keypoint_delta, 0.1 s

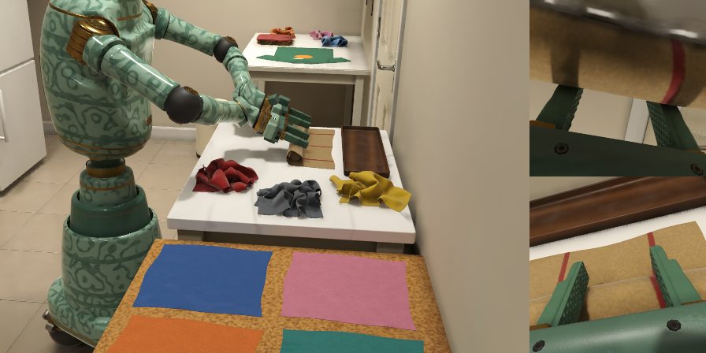R 128 583 1694, 93 37 -8, -9 1 -100, 60. L 146 582 1875, 93 36 -7, 8 -1 100, 60. Base. Camera 1461, 1 38 92, 100 -2 0

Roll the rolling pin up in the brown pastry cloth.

R513504498500501500500501500 L513505499499501496500501505 B500500500
